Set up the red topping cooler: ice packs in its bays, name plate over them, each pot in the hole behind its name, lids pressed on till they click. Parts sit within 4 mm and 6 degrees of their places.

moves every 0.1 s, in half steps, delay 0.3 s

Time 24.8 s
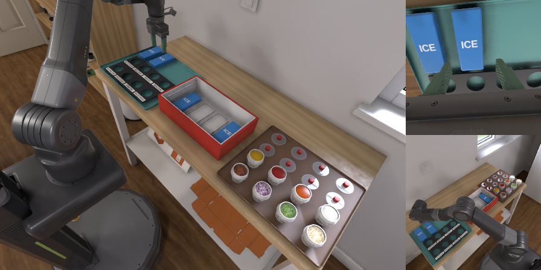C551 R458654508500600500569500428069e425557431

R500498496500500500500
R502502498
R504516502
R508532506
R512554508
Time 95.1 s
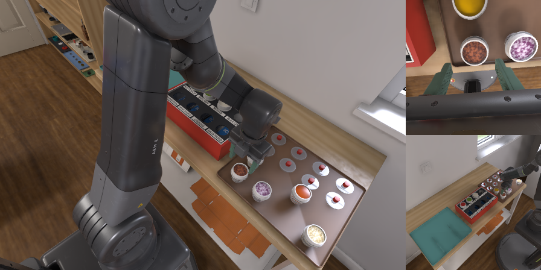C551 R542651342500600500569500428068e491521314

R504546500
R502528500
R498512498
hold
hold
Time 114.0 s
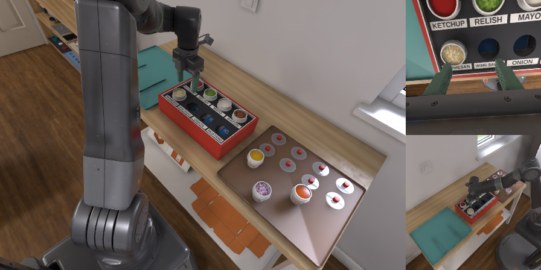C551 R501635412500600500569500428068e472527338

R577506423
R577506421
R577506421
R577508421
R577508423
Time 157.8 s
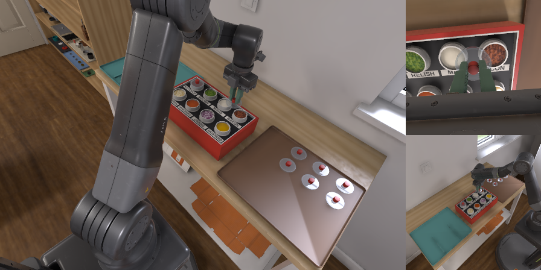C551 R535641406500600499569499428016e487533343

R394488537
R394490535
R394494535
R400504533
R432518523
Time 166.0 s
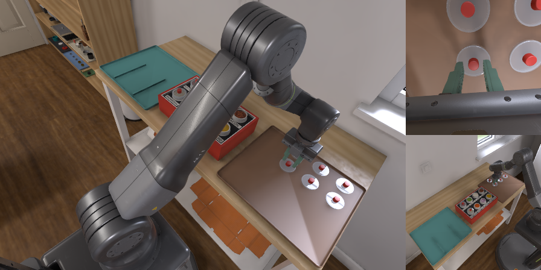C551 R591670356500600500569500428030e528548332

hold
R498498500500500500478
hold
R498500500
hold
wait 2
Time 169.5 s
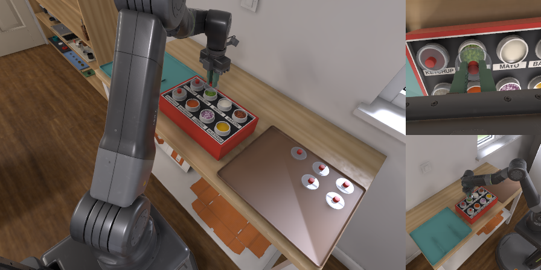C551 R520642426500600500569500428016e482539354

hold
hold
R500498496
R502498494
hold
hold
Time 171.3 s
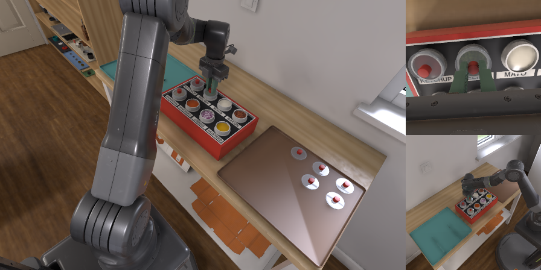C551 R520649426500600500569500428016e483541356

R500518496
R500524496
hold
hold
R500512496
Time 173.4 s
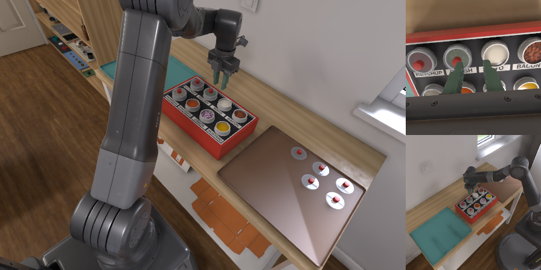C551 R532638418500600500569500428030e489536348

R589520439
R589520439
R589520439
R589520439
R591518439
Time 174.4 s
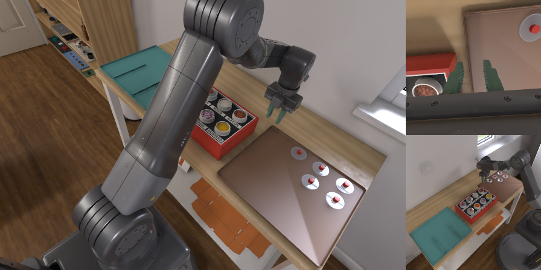C551 R581649386500600500569500428030e516544340

R579534445
R554538463
R524536482
R504522494
R500508498
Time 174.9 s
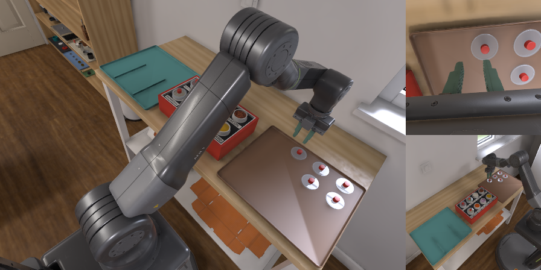C551 R604657371500600500569500428030e531554337

R498500500
hold
hold
hold
hold
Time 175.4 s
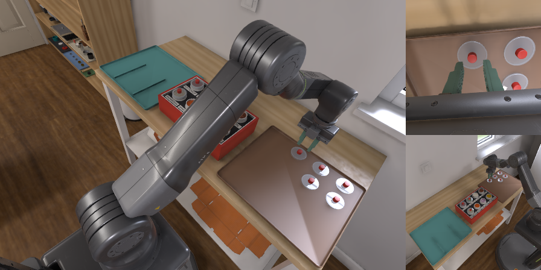C551 R606661370500600500569500428030e533556337

R496498502
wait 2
R498498498
hold
R498504498
R498514500
R498528500
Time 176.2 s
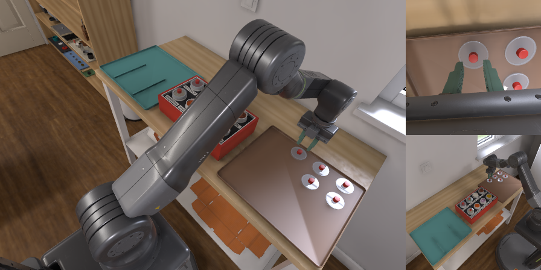C551 R606661370500600500569500428030e532555337

R498538500
R498538500
R498528498
R498514498
hold
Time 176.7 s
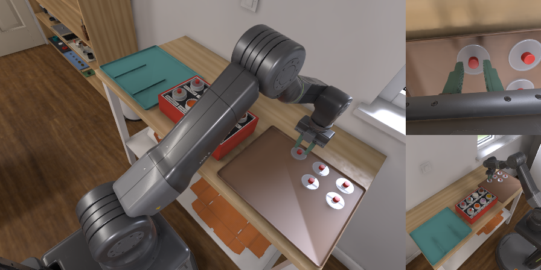C551 R606669370500600500569500428030e535559339

R498500500
R498500500500500500478
hold
hold
hold
hold
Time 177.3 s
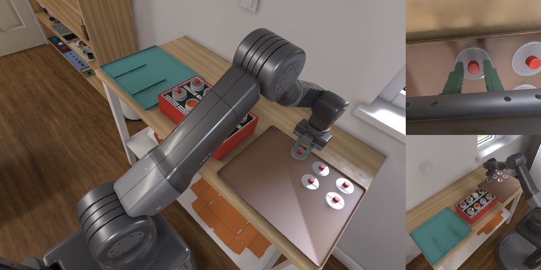C551 R606671370500600500569500428030e535560339

hold
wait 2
R500478500
R498454500
R492422502
R480404504
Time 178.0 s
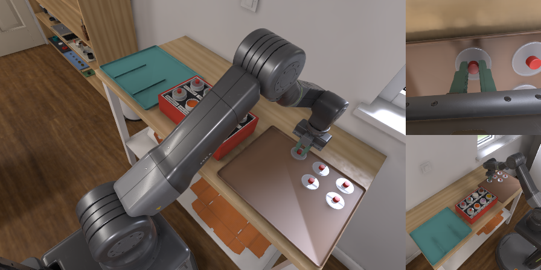C551 R606670370500600500569500428016e535560339

R452414517
R422438529
R402460537
R394474537
R394482537
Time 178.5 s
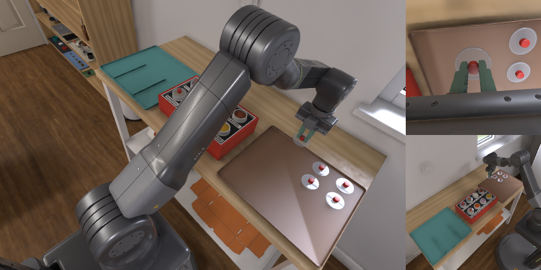C551 R596650374501600500569500428016e524547336

R394484537
R394484537
R394484537
R394484539
R394484539
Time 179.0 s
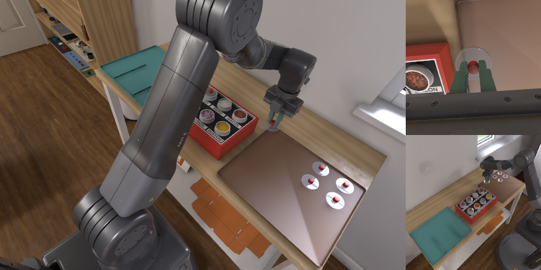C551 R568645384501600500569499428016e506536337

R394484537
R394484537
R396484537
R396486537
R394486537
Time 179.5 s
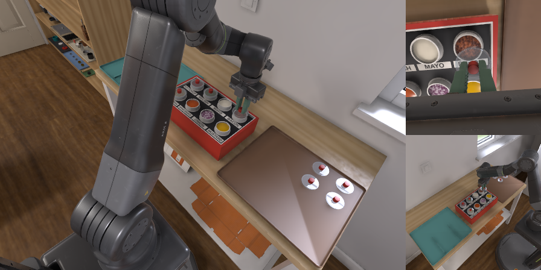C551 R540641395501600500569499428016e490530337

R394486537
R394492537
R402500533
R432516523
R466528510
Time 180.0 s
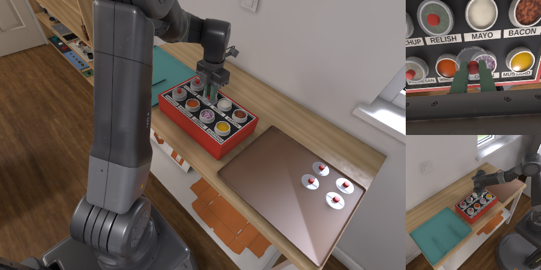C551 R512638405501600500569499428016e476527337

R488522502
hold
hold
hold
hold
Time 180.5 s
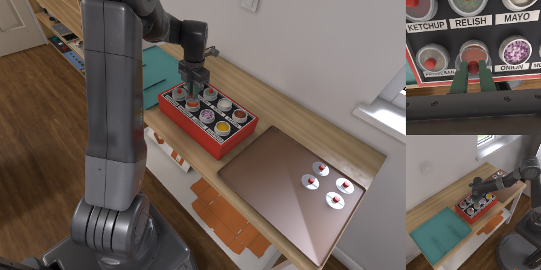C551 R502642409500600500569500428016e473528340

hold
R502498496
R504498496
R502498496
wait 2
R500514498
R500530498
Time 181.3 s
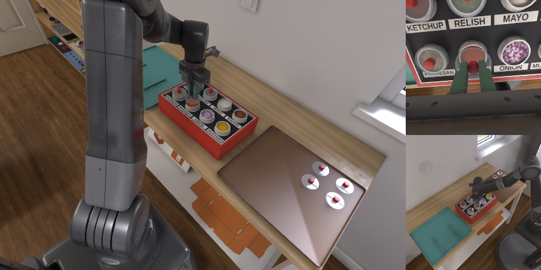C551 R502642409500600500569500428016e473528340

R500530498
R500520496
R500510496
hold
hold
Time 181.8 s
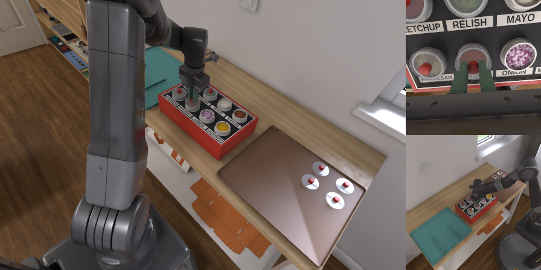C551 R502648409500600500569500428016e474530343

hold
R500504498
R500510498
R500514496
R500520496
hold
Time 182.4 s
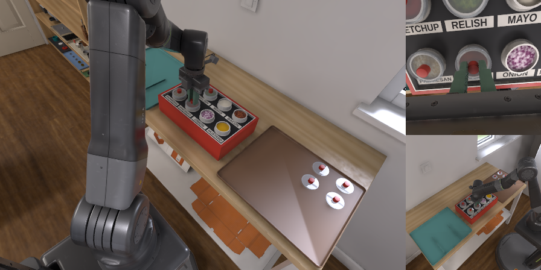C551 R502649409500600500569500428016e474531344

hold
R500510496
R500502496500500500514
R500500496
hold
hold
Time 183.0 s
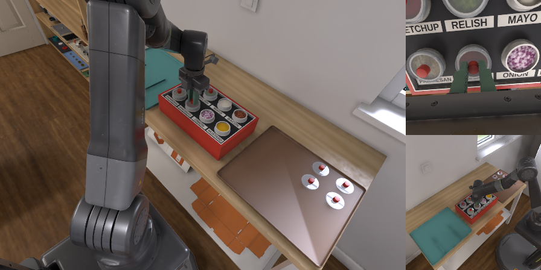C551 R502649409500600500569500428016e474530344

R500494498
R500478498
R504458494
R524444480
R550440465
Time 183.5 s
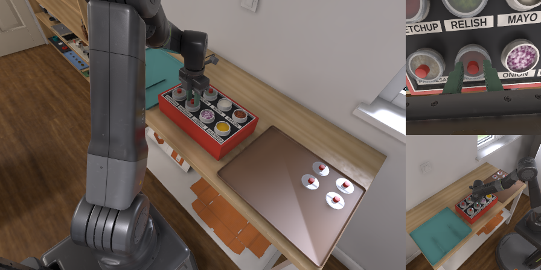C551 R502649409500600500569500428030e473530343

R571462451
R585490441
R591508437
R591514437
R589516439
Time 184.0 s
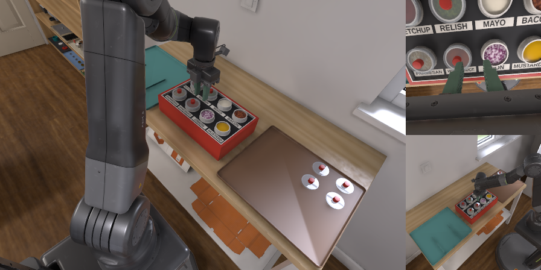C551 R514637401500600500569500428030e478525333

R589516439
R589516439
R591516437
R591516437
R589518437
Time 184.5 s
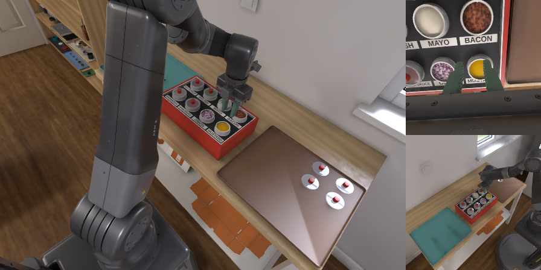C551 R539641385500600500569500428030e490526330

R587516439
R589516439
R589516439
R589516439
R589516439
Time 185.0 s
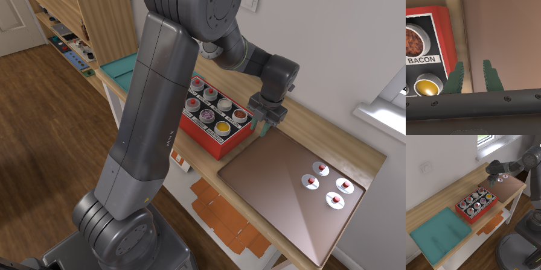C551 R563646369500600501569501428030e504530328

R589518439
R587518439
R587518439
R585524441
R579532445
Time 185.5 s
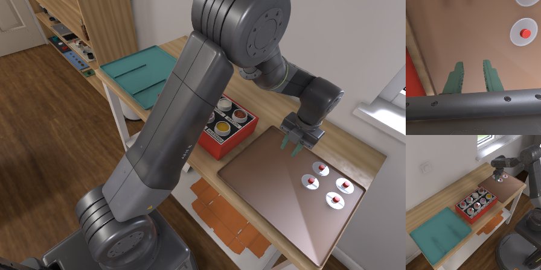C551 R588651352500600500569500428030e520538324

R554536463
R524536482
R506522496
hold
hold
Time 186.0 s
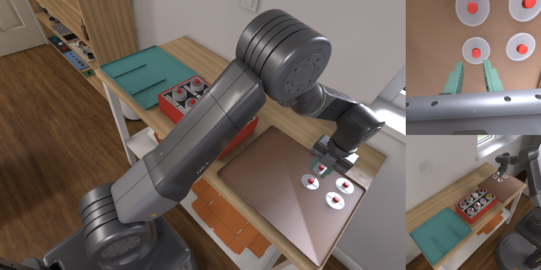C551 R607659339500600500569501428030e534547321

hold
R496498500
R496500500
R498508500
R498520500
R498534500
R498540500
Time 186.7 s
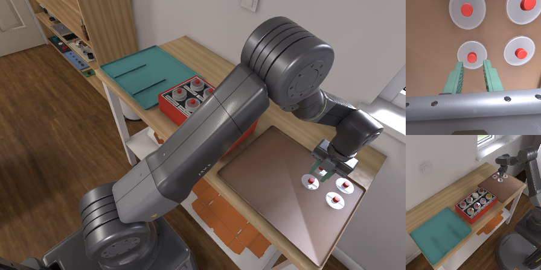C551 R608661339500600500569500428030e535548322

R498534500
R498522500500500500500
hold
hold
R498498500500500500478
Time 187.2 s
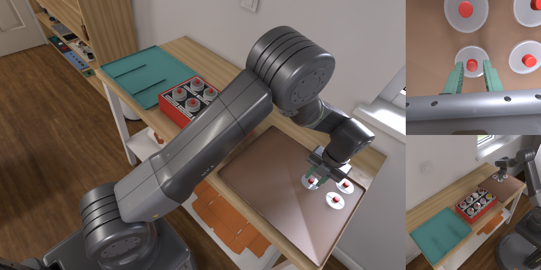C551 R608670339500600500569500428030e538553323

R498500500
hold
hold
hold
hold
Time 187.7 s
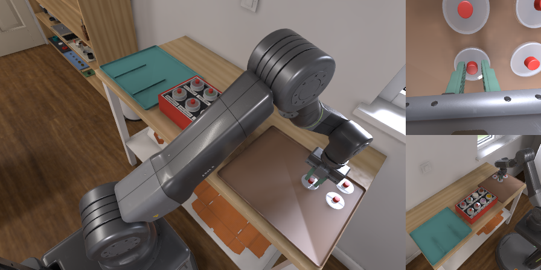C551 R608671339500600500569500428016e538553324

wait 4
R494498502
hold
hold
hold
R494482504
R484464512
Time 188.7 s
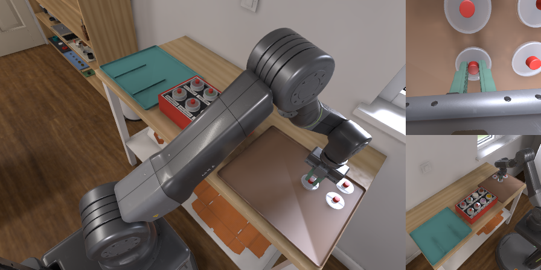C551 R607671340500600500569500428016e538553324

R462454534
R441452557
R427456571
R423460573
R425464573
R425464573
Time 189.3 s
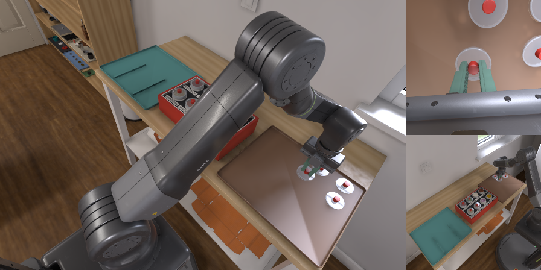C551 R598662348500600500569500428016e527544327

R425466571
R425466571
R425466573
R425464573
R425464571
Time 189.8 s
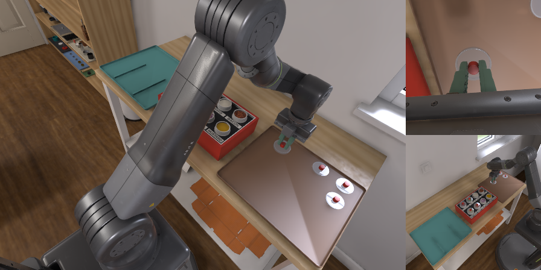C551 R578652368500600500569500428016e512537333

R425464571
R425466573
R425466573
R425466571
R425470571
